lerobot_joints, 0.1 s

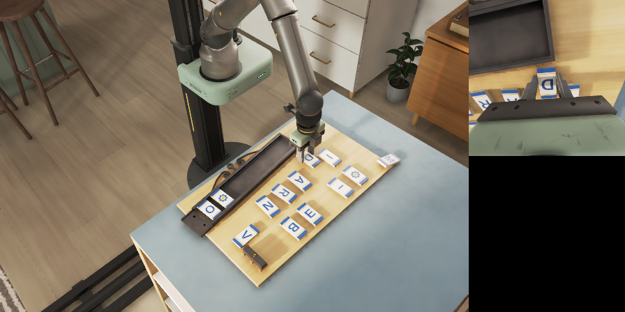R joints 0 37 -11 105 11 39 -17, 546 -78 26, 0 0 -100, 1 100 0, 37. Torso joints 510. Base. Camera 1140 -812 1091, -53 40 -75, 66 74 -7
{"j1.pos": 0.1, "j2.pos": 36.7, "j3.pos": -11.3, "j4.pos": 104.7, "j5.pos": 10.7, "j6.pos": 39.5, "j7.pos": -17.1, "grip.pos": 34, "t1.pos": 510.1, "forward.pos": 0.0, "left.pos": 0.0, "turn_left.pos": 0.0}

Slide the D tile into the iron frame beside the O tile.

{"j1.pos": 0.1, "j2.pos": 36.7, "j3.pos": -11.3, "j4.pos": 104.7, "j5.pos": 10.7, "j6.pos": 39.5, "j7.pos": -17.1, "grip.pos": 23, "t1.pos": 510.1, "forward.pos": -0.1, "left.pos": -0.1, "turn_left.pos": 0.0}
